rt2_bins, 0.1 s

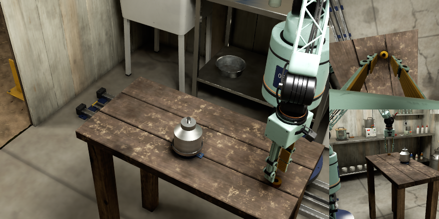R 768 181 66, -1 -2 -100, 96 -28 0, 54. Camera 1777 396 1124, -65 -42 -64, -54 84 0

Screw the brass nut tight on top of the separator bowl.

0 127 129 126 128 128 128 177
